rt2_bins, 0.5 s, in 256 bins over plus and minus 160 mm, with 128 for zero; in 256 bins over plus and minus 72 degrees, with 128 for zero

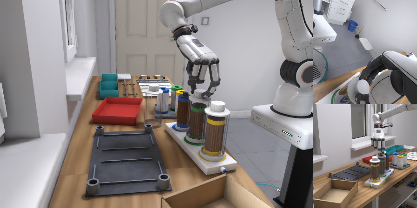R 530 1 228, 0 0 -100, -37 93 1, 35, tips 22 37 176, 34 93 178, 9 93 178, -14 61 80, -31 59 72. Base. Camera 1004 760 484, -35 -87 -33, -93 37 3

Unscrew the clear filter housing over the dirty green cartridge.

0 128 128 130 128 128 127 176 127 109 132 130 139 130 128 139 131 128 128 128 128 128 128 128 128 128
